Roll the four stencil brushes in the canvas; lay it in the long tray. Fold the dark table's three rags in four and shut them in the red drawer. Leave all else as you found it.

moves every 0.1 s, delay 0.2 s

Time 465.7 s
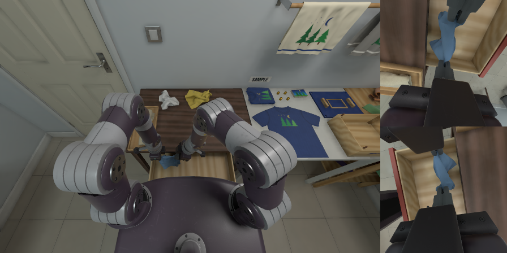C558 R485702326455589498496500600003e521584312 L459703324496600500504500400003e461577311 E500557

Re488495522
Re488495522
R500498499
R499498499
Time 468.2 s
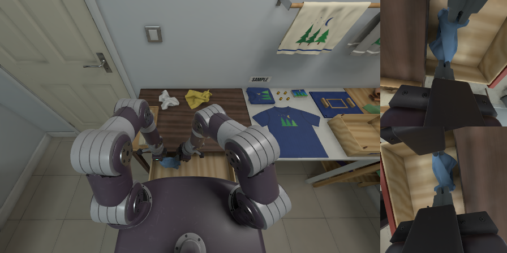C558 R484716327455589494496504600003e520597317 L459717326497600496504497400003e461591317 E500557

R500517477493500500500 L500518476492500500500
R500518478492500500500 L500518477492499500500
R501518478491500500500 L500518477492500500500
R501518478491500500500 L500518478492500500500
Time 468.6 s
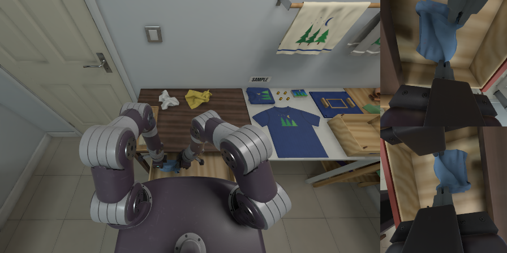C558 R484723318455588486496513599003e518604316 L459725316497599487504487401003e461598321 E500557

R500516480492500501500 L500517479492500500500
R500514483493500501500 L501515482493500500500
R501512486493500500500 L501512485494500500500
R501510488494500500500 L500510488495500500500
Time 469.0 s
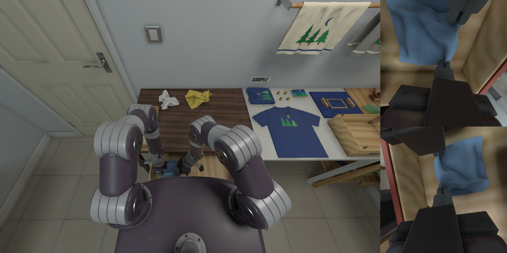C558 R485730310455586477496524597003e516612317 L459732308497597476504476403003e462607327 E500557

R501508491496500500500e503511496 L500507491496500500500e500511502
R501505493498500500500 L500505493497500500500
R501502496499500500500
L500500498
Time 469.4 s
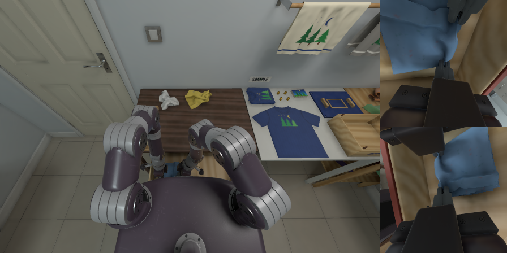C558 R485736304455584469496533594003e516618317 L459737302497594467504467406003e462613330 E500557

hold
hold
R500499499
hold
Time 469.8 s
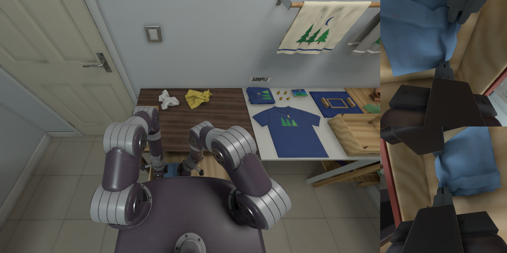C558 R485736303455583468496534594003e516619316 L459737302497594466503466406003e462614330 E500557

R502500499
hold
hold
hold
R501499498500500500510 L500499497500500501510
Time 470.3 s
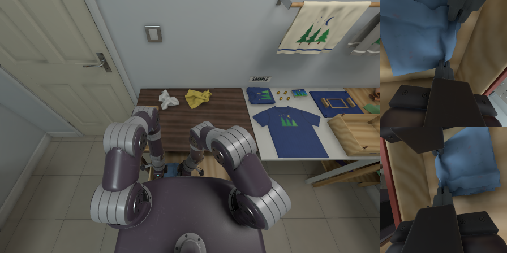C558 R485736303455583468496534594003e516619316 L459737302497594466503466406003e462614330 E500557

R501498496500500500512 L500498496500500501512
R501498495 L501498495500500500500
R500498495500500500507 L501498495500500500507
R500498495 L500498495
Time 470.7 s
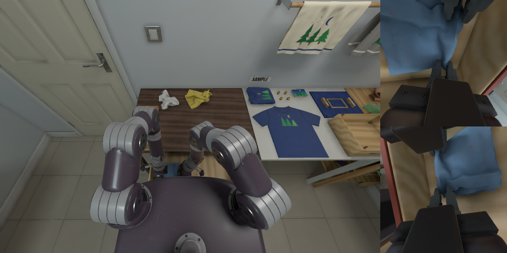C558 R486736303455583468496534594015e516619316 L459737301497594466504466406015e462614330 E500557

R500497495 L500498496500500500500
R501497494 L500497494
R501496493 L501496493
R500494491 L501493492
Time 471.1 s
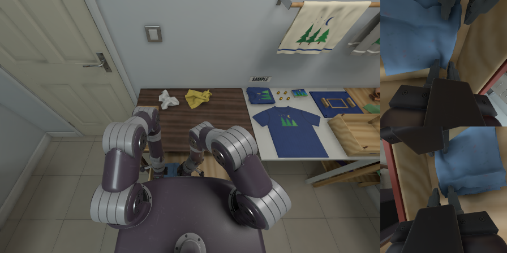C558 R486735301455583468497534594022e516618315 L460736299497594466504466406022e462613329 E500557

R500491492 L500491492
R500487495 L500487495
R500483499 L500483499
R500475505 L500475505
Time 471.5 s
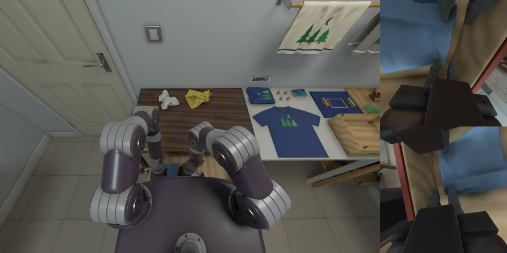C558 R486733298455583468497534594022e515616313 L460734296497594466504466406022e463611328 E500557

R500467510 L500467510
R500462513 L500461513
R500460513 L500460513
R500463511 L500463511
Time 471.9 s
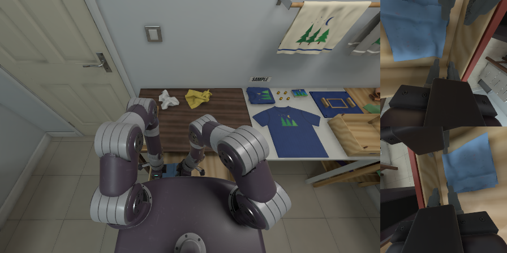C558 R485721301455583468497534594022e516606313 L460722299497594467504467406022e463601329 E500557

R500469509 L500469508
R500482505e502484504 L500482504
R500493502e500494504 L500493502
R500499500e500500503
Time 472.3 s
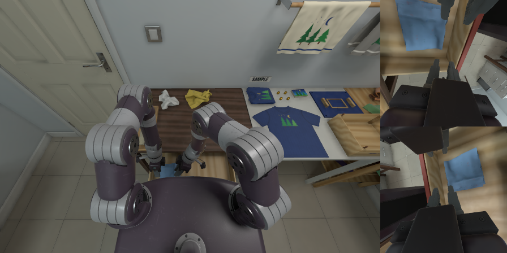C558 R485707306455583469497534594022e518591314 L459708304497594467504467406022e462585328 E500557

Re501501501
hold
hold
R502497502501502498500
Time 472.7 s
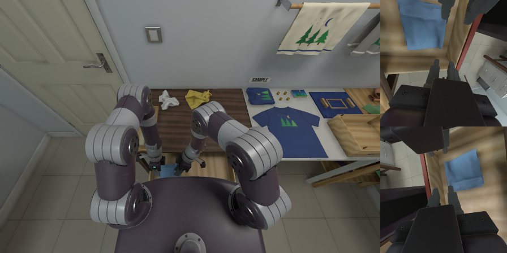C558 R485708306455583468496534594022e518591315 L459709304497594466504466406022e462585327 E500557

R504495506502504496503
R507492511504506494500
R510490514506508491500
R511488516507509490500
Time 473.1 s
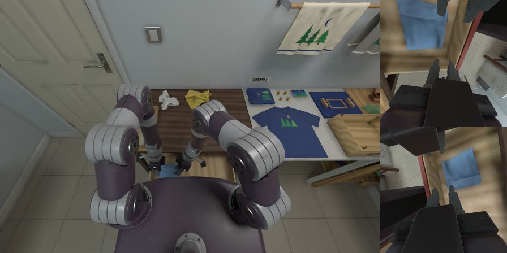C558 R486706308457585471501532595025e519589315 L459709304497594466504466406022e462585327 E500557

R511487518507510489500
R512486519508510488500
R512486519508510488504
R512486518508510488500
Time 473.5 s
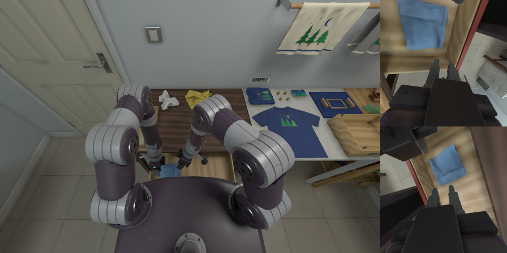C558 R490701316466593486518521596025e519581312 L459709304497594466504466406022e462585328 E500557

R512486519507510488504
R512487521507511489500
R512490524506512491500
R510492528504514494500
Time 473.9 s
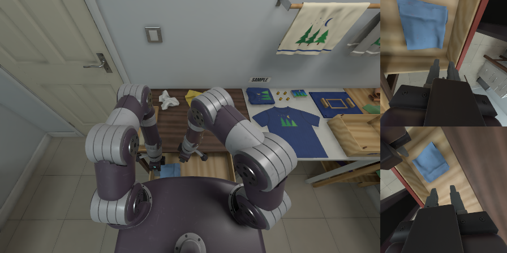C558 R495696324481598500534506594031e518572310 L459709304497594466504466406022e462585328 E500557

R509495532503515497500
R507497532502514499500
R505498530502513500500
R505498527501512501500
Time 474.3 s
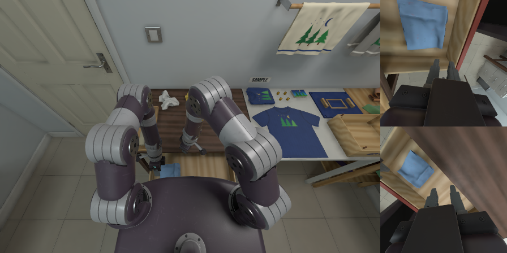C558 R498693335489599508551499586031e516568315 L459709304497594466504466406022e462585328 E500557

R504498521501510501500
R503498518501508500500
R503498517501507500500e504503505
R503498518501507500500e506504503
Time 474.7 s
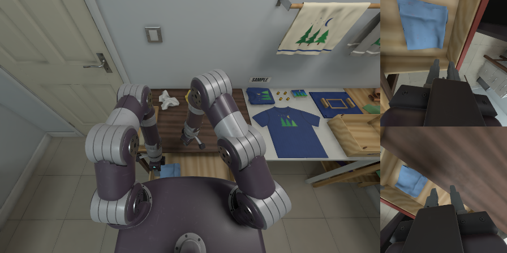C558 R500693347489599512566498575031e517569322 L459709304497594466504466406022e462585327 E500557

R504499519500508499500
R506495532501513499500
R510497541501518499500
R510498542502519500500
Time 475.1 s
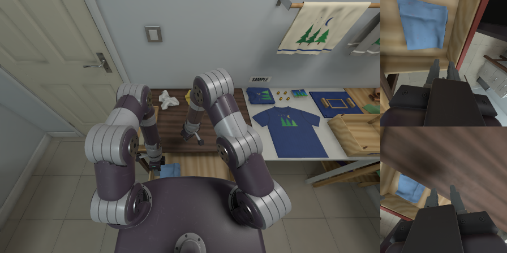C558 R500692354489598513572499569031e519569324 L459708304497594466504466406022e462584327 E500557

R508499540503517502500
R507500541504515502500
R506502543506513503500
R506505546509510504500
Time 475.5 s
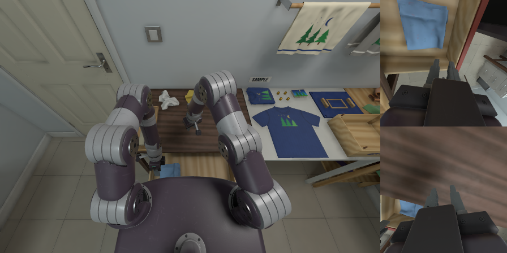C558 R503692372492598518588498548031e522574328 L459708304497594466504466406022e462584327 E500557

R506508549512507504500
R506510551515505504500
R505511552516504505500
R505511552516504505500
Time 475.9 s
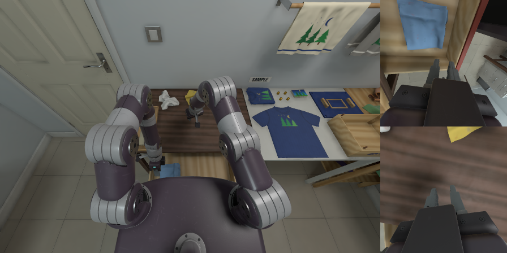C558 R505694389490595529593498537031e525582333 L459708304497594466504466406022e462584327 E500557

R506510551516504505500
R506509549515503505500
R506508544514503504500
R505505534511502503500
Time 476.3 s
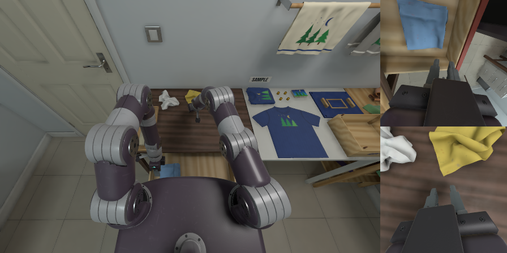C558 R506700413486585551595498530031e528597338 L459708304497594466504466406022e462584327 E500557

R503503521507502502500
R501500510504501501500
hold
hold
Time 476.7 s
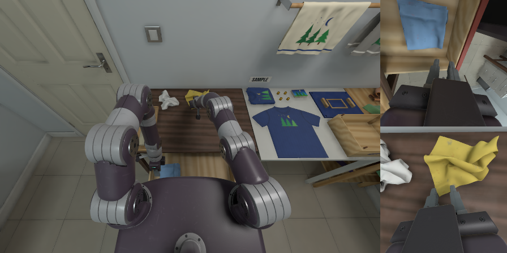C558 R507702425484578561596499527031e531610340 L459708304497594466504466406022e462584327 E500557

R500499499
hold
hold
R500501500
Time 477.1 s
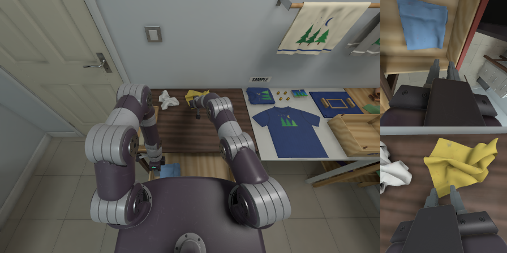C558 R507702426484577562596499527031e531611340 L459708304497594466504466406022e462584327 E500557

R500504501
R499509503
R499511504
R499512505
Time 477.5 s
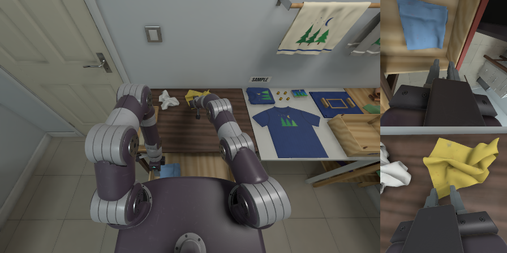C558 R507703427484577562596498527031e531613340 L459708304497594466504466406022e462584327 E500557

R500511506
R501509504
R501506502
hold
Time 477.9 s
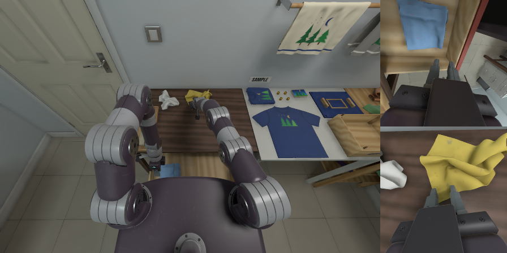C558 R506709430484577561596499527031e531623338 L459708304497594466504466406022e462584327 E500557

hold
R500499499
hold
hold
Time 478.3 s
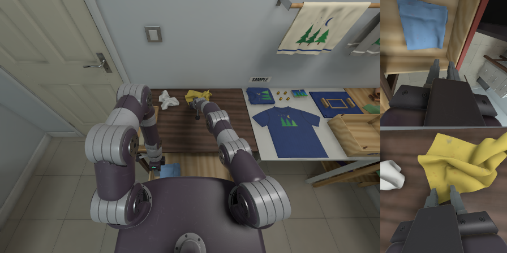C558 R506710430484577562596499527031e532628338 L459708304497594466504466406022e462584327 E500557

hold
hold
R501500498
R501501498
hold
R500502498
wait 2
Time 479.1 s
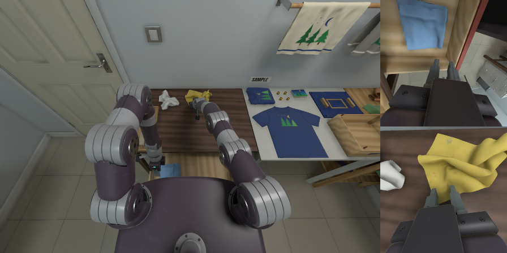C558 R506710431484577562596499527031e532629338 L459708304497594466504466406022e462584327 E500557

R501502498
R501503498500500500492
hold
hold
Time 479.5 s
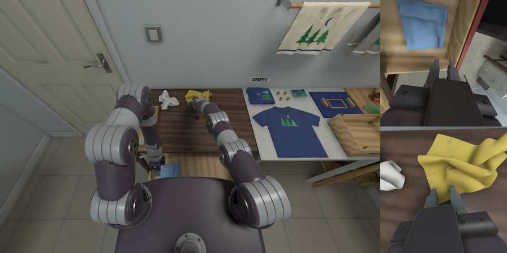C558 R506710431484577562596499527031e532630338 L459708304497594466504466406022e462584327 E500557

R501502497499500500503
R501502497499500500497
hold
R501503497
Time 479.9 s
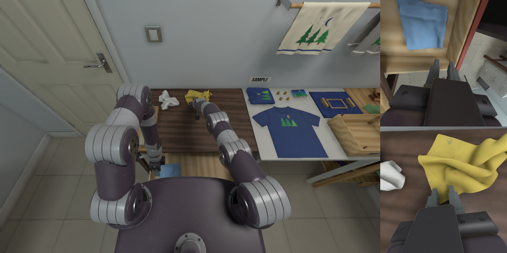C558 R506710431483576562596499527025e532630338 L459708304497594466504466406022e462584327 E500557

hold
R501503497500500499493
hold
R501503497499500500496
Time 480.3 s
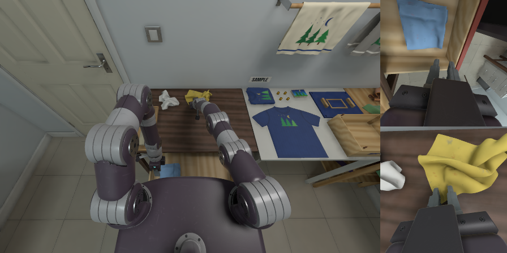C558 R506710431483576562596499527013e532630338 L459708304497594466504466406022e462584327 E500557

hold
R502502497499500500497
hold
R501503498
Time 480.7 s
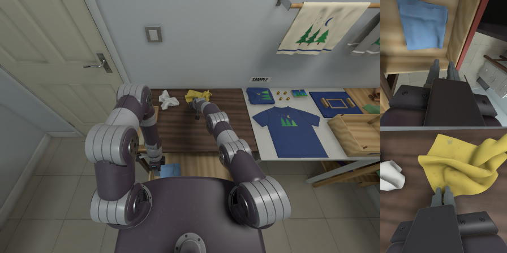C558 R506710431483577562596499527003e532630337 L459708304497594466504466406022e462584327 E500557

hold
hold
hold
R501502497
